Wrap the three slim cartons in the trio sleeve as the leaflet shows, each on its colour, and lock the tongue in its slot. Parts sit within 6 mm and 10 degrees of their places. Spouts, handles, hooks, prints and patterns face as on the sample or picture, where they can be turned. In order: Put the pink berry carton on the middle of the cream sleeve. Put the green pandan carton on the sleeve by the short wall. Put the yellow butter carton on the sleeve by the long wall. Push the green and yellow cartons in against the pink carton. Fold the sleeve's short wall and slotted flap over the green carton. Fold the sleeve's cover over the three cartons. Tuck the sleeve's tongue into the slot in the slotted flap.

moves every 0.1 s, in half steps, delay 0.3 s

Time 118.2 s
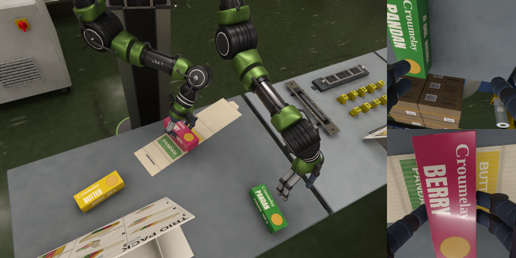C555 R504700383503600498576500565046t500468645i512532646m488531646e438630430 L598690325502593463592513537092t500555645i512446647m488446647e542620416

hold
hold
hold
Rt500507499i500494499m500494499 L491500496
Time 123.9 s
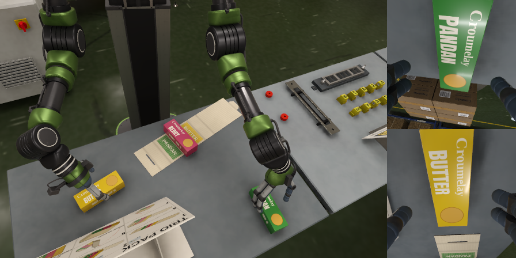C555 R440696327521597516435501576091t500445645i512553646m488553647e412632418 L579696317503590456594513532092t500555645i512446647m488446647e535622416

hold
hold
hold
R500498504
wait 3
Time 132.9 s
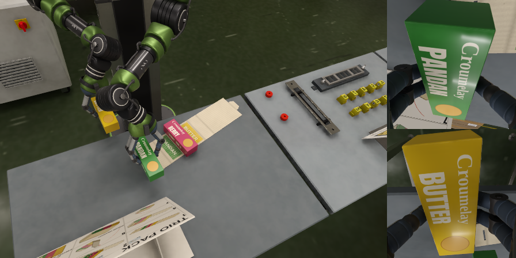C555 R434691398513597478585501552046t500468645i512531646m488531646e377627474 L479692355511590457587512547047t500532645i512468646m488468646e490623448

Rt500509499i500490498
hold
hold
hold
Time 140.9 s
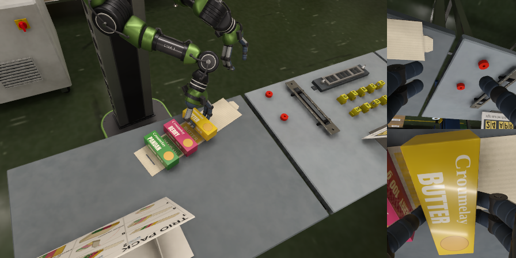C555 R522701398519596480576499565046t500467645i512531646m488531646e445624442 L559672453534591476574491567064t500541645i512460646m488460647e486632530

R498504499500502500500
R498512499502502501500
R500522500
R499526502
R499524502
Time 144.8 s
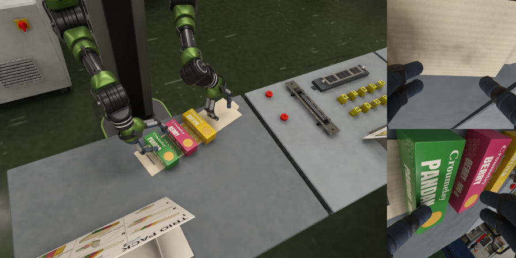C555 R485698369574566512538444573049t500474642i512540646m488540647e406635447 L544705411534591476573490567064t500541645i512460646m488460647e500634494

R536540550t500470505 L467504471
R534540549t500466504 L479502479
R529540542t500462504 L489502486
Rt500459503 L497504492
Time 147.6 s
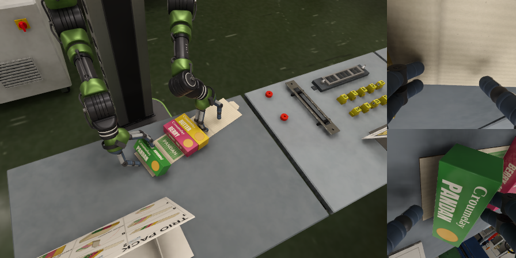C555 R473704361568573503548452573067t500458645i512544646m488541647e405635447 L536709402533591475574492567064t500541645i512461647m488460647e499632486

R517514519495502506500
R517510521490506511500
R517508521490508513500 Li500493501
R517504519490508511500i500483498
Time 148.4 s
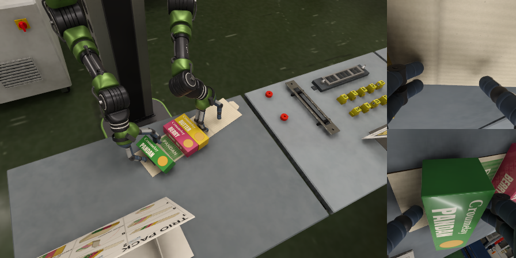C555 R478706367563577496554459573061t500458645i512532646m488541647e405635450 L536709402533591475574492567064t500541645i512460647m488460647e499632486

Ri500506501 Li500492501
Ri500508501
Ri500509501
Rt500501500i500508500 Li500491502
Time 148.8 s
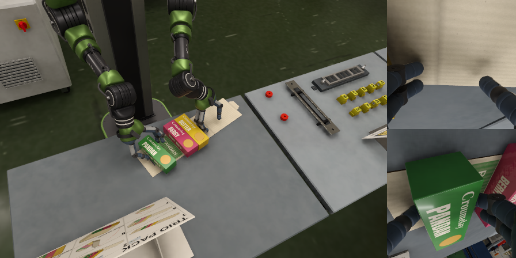C555 R480706368561579494556462574060t500458645i512529646m488541647e404635451 L536709402533591475574492567064t500541645i512460646m488460647e499632486

Ri500506500
hold
hold
hold
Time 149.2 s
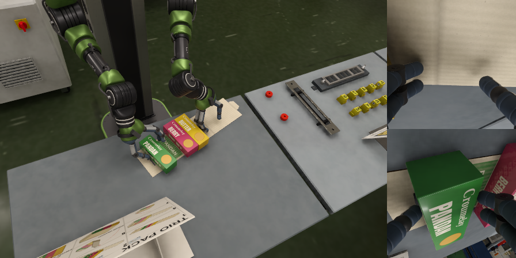C555 R480706369561579494556462574065t500458645i512538646m488541647e404635451 L536709402533591475574491567064t500541645i512460646m488460647e499632486

R504500502t500502501
hold
hold
Li500490501
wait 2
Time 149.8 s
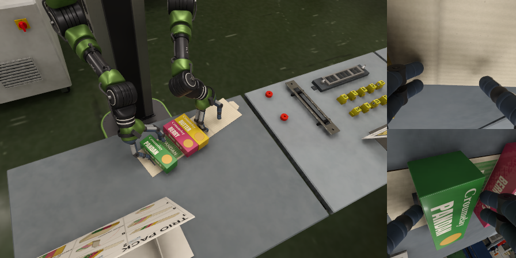C555 R481706369561579494556462574065t500459646i512540646m488541647e404635451 L536709402533591475574492567064t500541645i512460647m488460647e499632486

R498496495505496494500t500501499
R494492489510490487500
R492486479518484480500
R493486472520480476500t500499500 Li500490501
R500488476520482476500
R508494484516484479500
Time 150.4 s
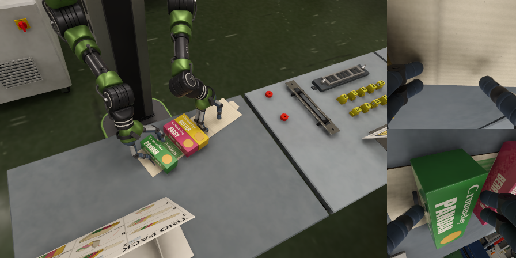C555 R481706368564576499552457574064t500460645i512540646m488541647e405635450 L536709402533591475574492567064t500541645i512460647m488460647e499632486

R514496502511490485500 Li500489501
R518498517
R524500533
R531500541
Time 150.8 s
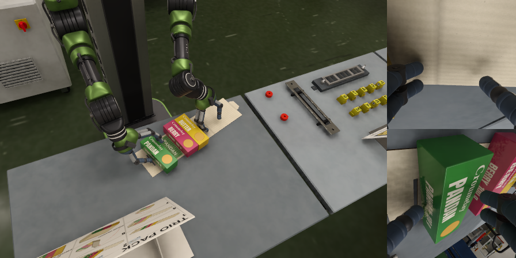C555 R481704364573567514538443573065t500459646i512540646m488541647e407634444 L536709402533591475574492567064t500541645i512460647m488460647e499632486

R536500546
R538500546
R534500540
R529500533
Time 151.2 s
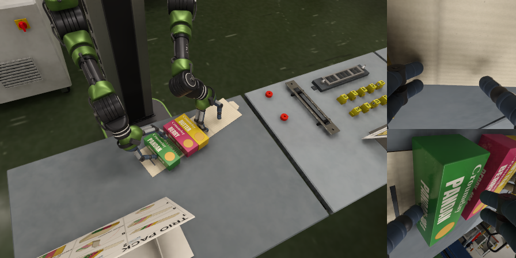C555 R485704369574565516536441573065t500458646i512540646m488541647e407634445 L536709402533591475574492567064t500541645i512460647m488460647e499632486

R517500521
R508498511
Li500488501
R500498500
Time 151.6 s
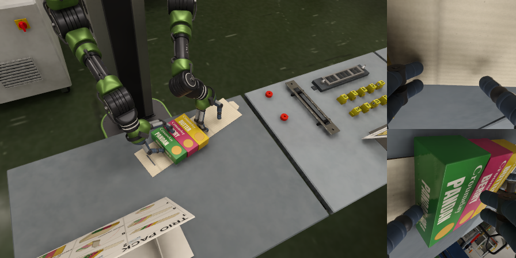C555 R491704376574565515536442573065t500458646i512540646m488541647e407635447 L536709402533591475574492567064t500541645i512460647m488460647e499632486

R486494487500500500500t500502500
R467490471
R444488450496502503500
R429490436496504505500
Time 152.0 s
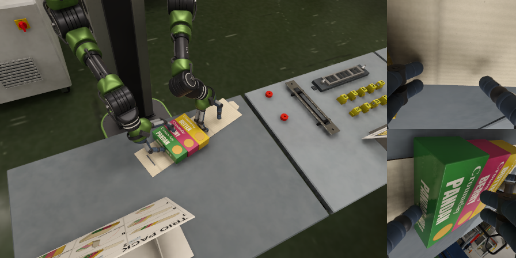C555 R491703376574565516536441573066t500457646i512540646m488541647e407635448 L536709402533591475574492567064t500541645i512460647m488460647e499632486

R425498434490508511500
R432506442489510515500
R449512458488512516500
R467512471489510515500
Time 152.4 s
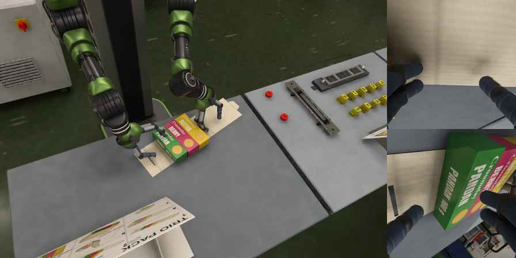C555 R480702366573567512539444573065t500459646i512540646m488541647e406635446 L536709402533591475574492567064t500541645i512460647m488460647e499632486

R483510485491508509500
hold
hold
hold
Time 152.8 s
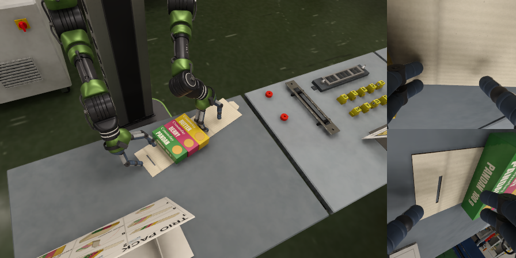C555 R473704360568573505547452574065t500459646i512540646m488541647e406635446 L536709402533591475574492567064t500541645i512460647m488460647e499632486

hold
R502506501
R503512504499500502500
R504516502
R504514502
R502510501
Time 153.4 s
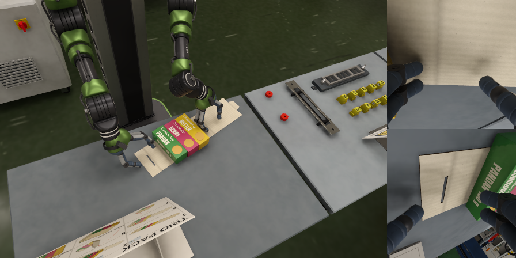C555 R473704360567574503548453574065t500459646i512540646m488541647e406635446 L536709402533591475574492567064t500541645i512460647m488460647e499632486

R501506503500498500500
R508504511t500499500 Li500488500
R516504518
R521504521t500498500
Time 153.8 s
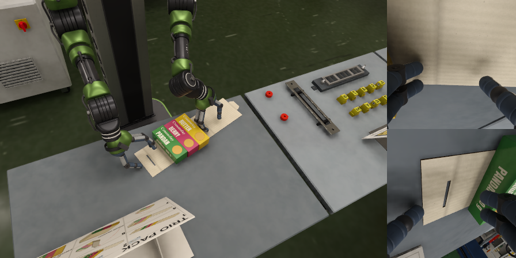C555 R474707360567574502549454574064t500459645i512540646m488541647e406635446 L536709402533591475574492567064t500541645i512460647m488460647e499632486

R521498521
R515482516
R510462511t500501501
R515444511t500505501 Li500487501
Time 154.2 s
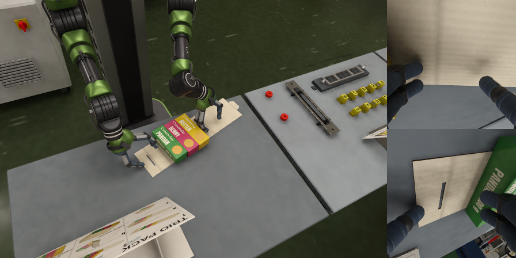C555 R476707362566575502548455575066t500458645i512540646m488541647e406635447 L536709402533591475574491567064t500541645i512460646m488460647e499632486

R522434519t500507500
R533436529t500509500
R544442538t500510500
R555452548t500512500
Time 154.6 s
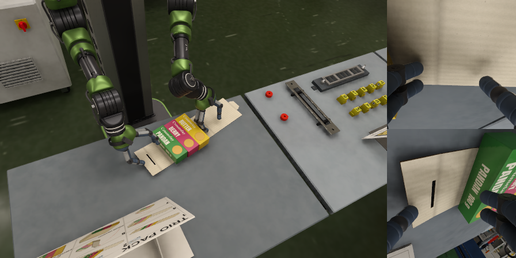C555 R477702363566575502549455575071t500452646i512540646m488541647e406635448 L536709402533591475574491567064t500541645i512460646m488460647e499632486

R555464548t500512500
R518476517t500506500
R473490478t500498500 Li500487501
R430510447506496492500t500495500
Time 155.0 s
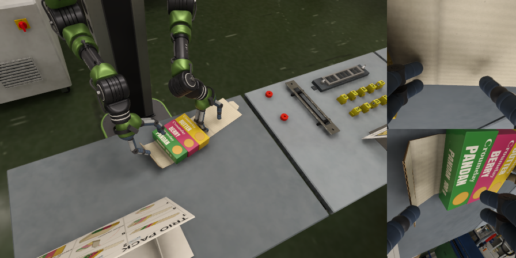C555 R484691369566575502549455575064t500460646i512540646m488541647e405635450 L536709402533591475574491567064t500541645i512459646m488460647e499632486

R413530435513490486500 Li500489501
R417556437519484478500
R436574443521482474500
R473570450520484476500
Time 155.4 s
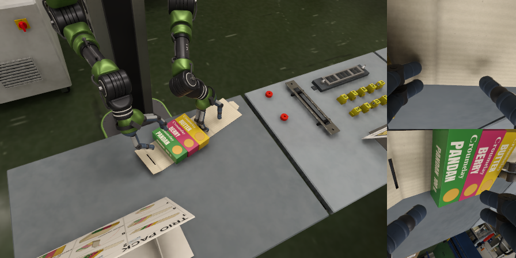C555 R482689368567574504548453575062t500461646i512540646m488541647e405635450 L536709402533591475574492567065t500541645i512458646m488460647e499632486

R507548452515488483500 Li500489501
R520524467
hold
R505502498500500500500
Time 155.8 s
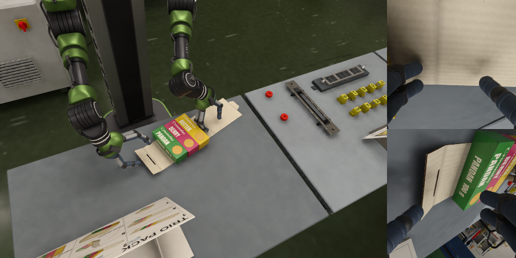C555 R471700358576563519533439572065t500459645i512540646m488541647e407634439 L536709402533591475574492567065t500541645i512459646m488460647e499632486

hold
hold
hold
R510508507490508511500
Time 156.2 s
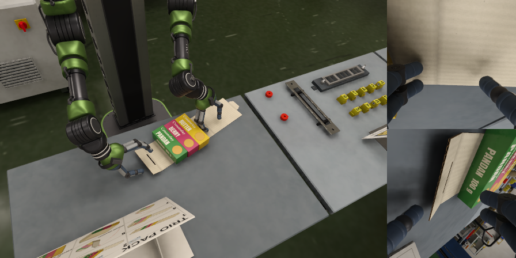C555 R473703354577559523528435571065t500459645i512540646m488541647e409632431 L536709402533591475574492567064t500541645i512459647m488460647e499632486

R518516513482516520500
R521518516480516524500
R518512513483514518500
R517506510
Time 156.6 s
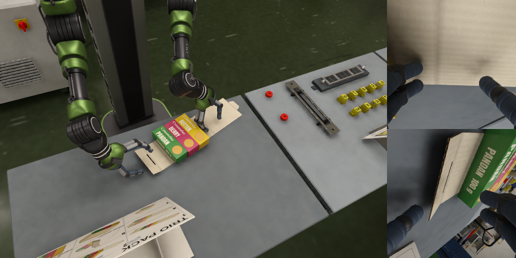C555 R474703353577560522530436571065t500459645i512540646m488541647e409632432 L536709402533591475574492567064t500541645i512459647m488460647e499632486

R517504515
R520500518 Li500489501
R522498519501498498500
R517484517506494492500
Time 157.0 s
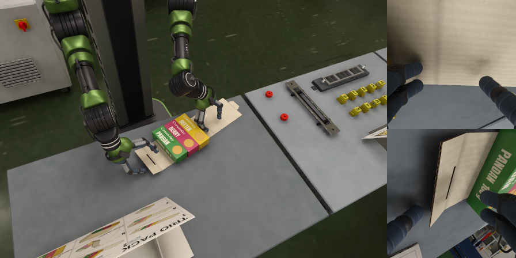C555 R477706356571570509543448574065t500459645i512540646m488541647e409634438 L536709402533591475574492567065t500541645i512459647m488460647e499632486

R511466510511490485500
R507446508516488481500
R512436512516486481500
R521432521514488484500
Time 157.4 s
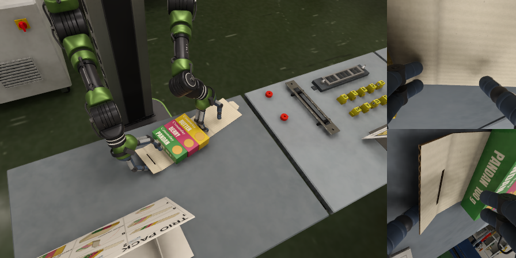C555 R480705359572569511541446574065t500458645i512540646m488541647e409634439 L536709402533591475574492567064t500541645i512459647m488460647e499632486

R532436530t500501500
R543448540505494494500
R551460546504496495500
R553476547505496494500t500502500
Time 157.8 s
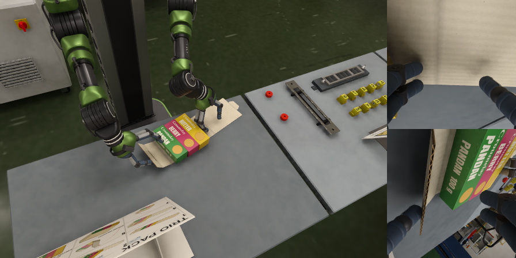C555 R482696361577561520531437571066t500457646i512540646m488541647e409634439 L536709402533591475574492567064t500541645i512459647m488460647e499632486

R553488547506494492500
R549498545510492489500
R546500544510490487500t500502500
R543506540510492487500t500502500
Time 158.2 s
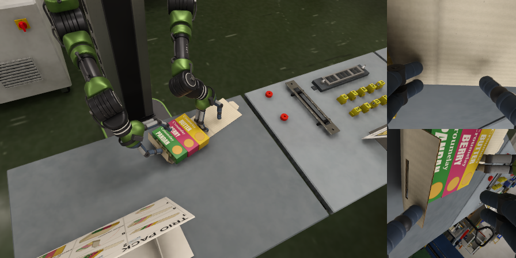C555 R491688369578557525526434570066t500457646i512540646m488541647e409634441 L536709402533591475574492567064t500541645i512459647m488460647e499632486

R537508535510492489500
R528516526506494492500
R517522517505496494500
R501526503
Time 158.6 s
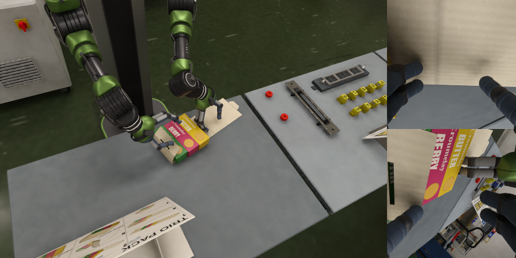C555 R499688376581550532518428567065t500459645i512540646m488541647e411634441 L536709402533591475574492567064t500541645i512459647m488460647e499632486

R490526493t500498500
R486522487 L497502501
R485518489t500496500 L496496500
R491512491 L497484501500500500500
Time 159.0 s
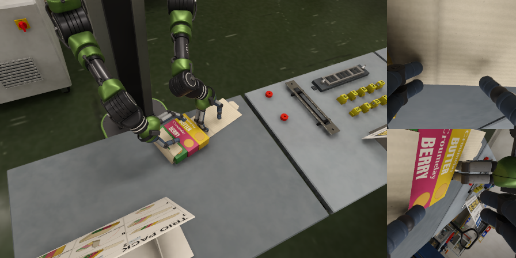C555 R502691378582546535514426566062t500461645i512540646m488541647e412634440 L536709402533591475574492567064t500541645i512459647m488460647e499632486

R495510497t500496500 L504472506496502503500i500492500
Rt500495500 L524466520490506511500i500497499
Rt500493500 L548468538484512521500i500501499
Rt500492500 L581476562472520536500i500508499
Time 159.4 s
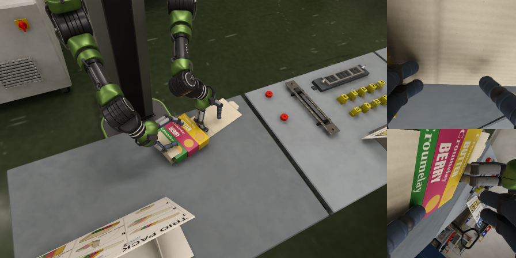C555 R500694376582546535514426566062t500461645i512540646m488541647e412633439 L536708402533591475574491567068t500541645i512453648m488460647e499632486

Rt500491500 L603480577460526548500i500509499
Rt500491500 L616480583454530551500
Rt500490500 L613480575454528547500i500504500
Rt500490501 L585500551464520534500
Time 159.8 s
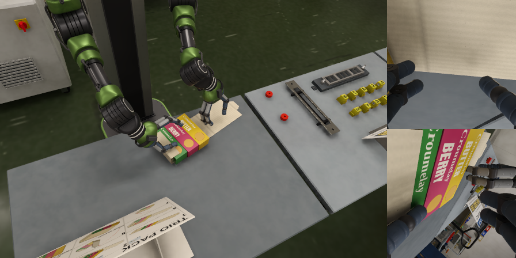C555 R500695376582546535513426566061t500462645i512540646m488541647e412633439 L544703408516592464579510561067t500541645i512454647m488460647e500635503

Rt500490501 L550524526475512521500
Rt500490501 L518530508489506510500
hold
Rt500488500
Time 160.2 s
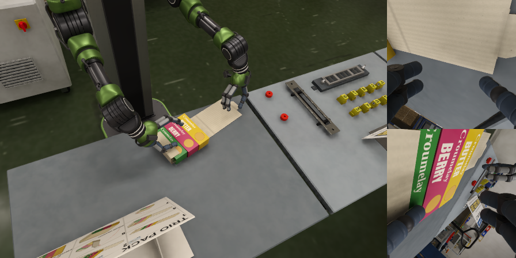C555 R500694376582546535514426566063t500461645i512540646m488541647e412633438 L560700419487581443579542543065t500541645i512459646m488460647e498635508

L499500502500500500500
Rt500487500
hold
R497506501t500487500
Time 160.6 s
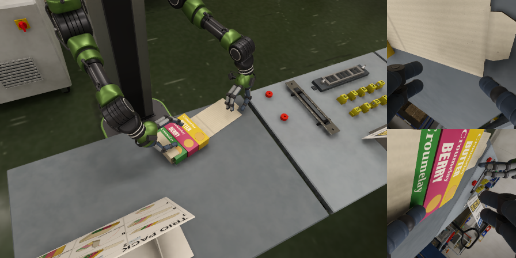C555 R500694376582546535514426566062t500461645i512540646m488541647e412633439 L562704419482578440578548539065t500541645i512459647m488460647e500635507

hold
Rt500486500 L498500499
hold
Rt500485500 L501500498
hold
L500500500
Rt500484499
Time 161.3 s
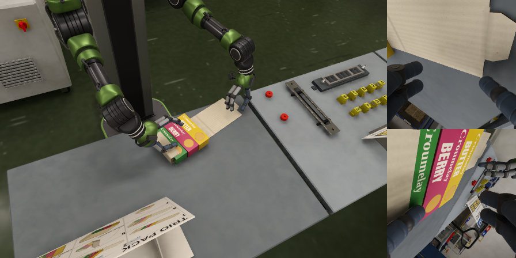C555 R500694376582546535514426566063t500460646i512540646m488541647e412633438 L562704419482578440578549539065t500541645i512459647m488460647e500635507

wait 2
Rt500484499 L497506501
Rt500484499 L496514500
Rt500483499 L496518500
L498516499
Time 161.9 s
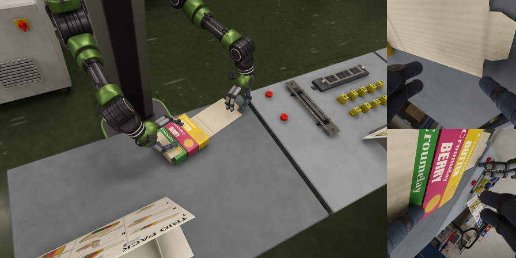C555 R500694376582546535514426566064t500460645i512540646m488541647e412633438 L563704419482578440578549539065t500541645i512459647m488460647e500635507

L495508497
L490504493t500502501
L484504488
L480504486t500503501
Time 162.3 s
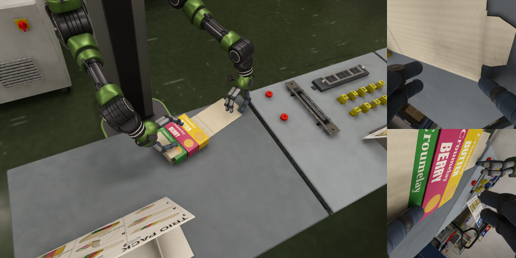C555 R500694376582546535513426566064t500459645i512540646m488541647e412633438 L562707419482578439579548539063t500540645i512459647m488460647e500635507

L482504487
L485502491500500500500
Rt500483500 L487492490500500500500
L489476490504498497500
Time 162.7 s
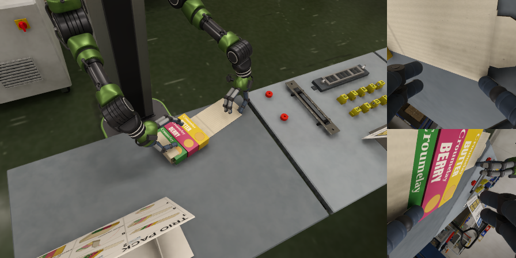C555 R500694376582546535513426566065t500459645i512540646m488541647e412633438 L561706418483578440579548539065t500541645i512459647m488460647e500635507

L486452487507496494500
L483430483509494491500t500495500
L472414474510492487500t500494500
Rt500483499 L460406463511492485500t500492500
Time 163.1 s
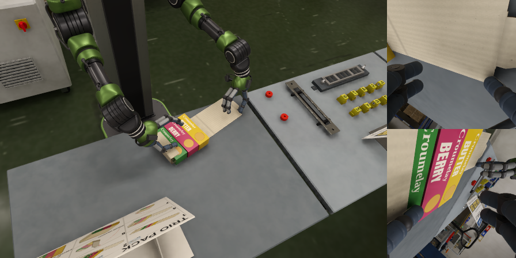C555 R500694376582546535514426566065t500459646i512540646m488541647e412633438 L559704417485579441579545541070t500547646i512459647m488460647e499635507

L442400449513492486500t500490500
L433406440510492487500t500488500
L450436452t500486500
L478478476t500485499
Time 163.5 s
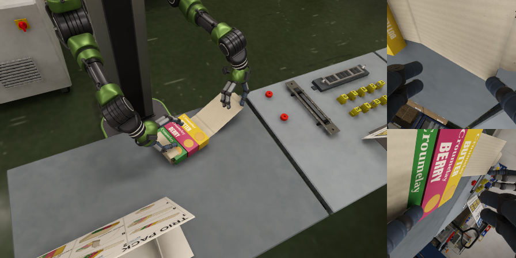C555 R500694376582546534514426566065t500458646i512540646m488541647e412633438 L555690413495584446581535547072t500549646i512459647m488460647e498635508

L525532516497504507500t500484499
L563568549493506510500t500485499
Rt500484499 L582580576498502504500t500486500
L573572589506494492500
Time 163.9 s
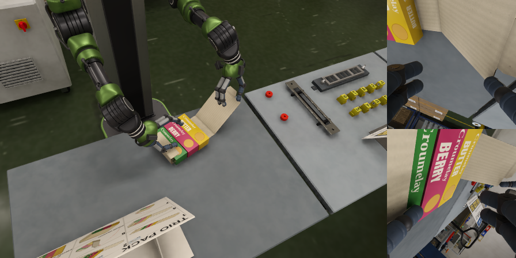C555 R500694376582546534514426566065t500458646i512540646m488541647e412633438 L550680408502587450581528552069t500546645i512459647m488460647e500635505

L518560593515488483500t500500501
L466558588522486477500t500508501
L453556553525482470500t500509500
L475554519527482466500t500507500
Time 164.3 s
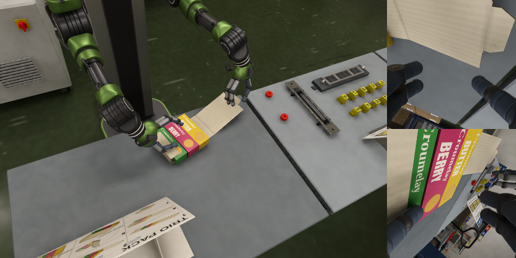C555 R500694376582546535514426566065t500459646i512540646m488541647e412633438 L562692420502587451581528552055t500532645i512459647m488460647e498635508

L498538495521486474500
Lt500502500
hold
hold
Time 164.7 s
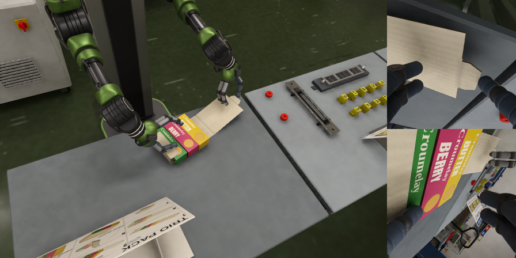C555 R500694376582546534513426566066t500458646i512540646m488541647e412633438 L557702429521591464578506562064t500540645i512459647m488460647e495635515

hold
Rt500484499 L506508507494504508500
L508514511489508515500
L506514507490506511500
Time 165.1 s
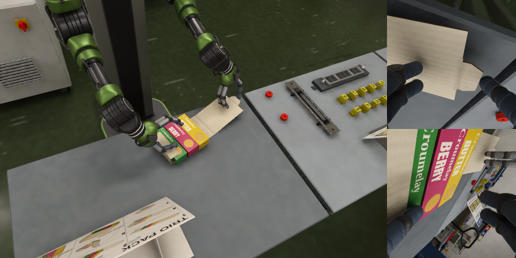C555 R500694376582546534513426566065t500458646i512540646m488541647e412633438 L558703428525591468577501564065t500541645i512459647m488460647e496635512

L495506497497500501500
L485496484511492485500
L479488475523484473500
L477484469529480467500
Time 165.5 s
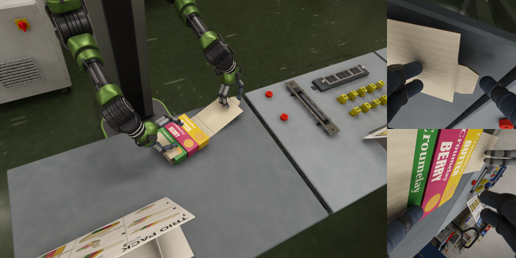C555 R500694376582546534513426566065t500458645i512540646m488541647e412633438 L558705429519591463578509562065t500542645i512459647m488460647e495635513

L473486468526482468500
Rt500485499 L470490466516488479500t500498500i500501500m500501500
L467494467510494489500t500492500i500504500m500504500
L469500472t500488499i500507499m500507499
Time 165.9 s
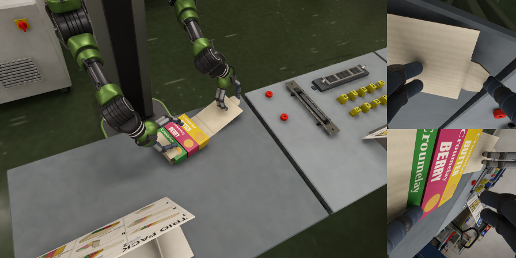C555 R500694376582546534514426566066t500458645i512540646m488541647e412633438 L556703426534591477573490568070t500547645i512460646m488460647e498635508

L476506480t500487499i500509499m500509499
L485506489t500499500i500497500m500497500
L495502496
L507492508496502505500t500505501
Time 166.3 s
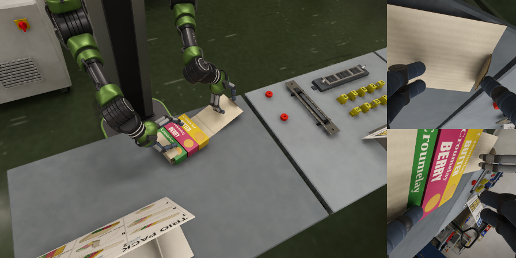C555 R500694376582546534513426566065t500458645i512540646m488541647e412633438 L551703421542589483569481570060t500541645i512464646m488464646e499635500

L521482521491506509500
R497508505 L539476540481512522500
R498504510 L548478553473520534500
R499492515 L539498549462526544500t500499500
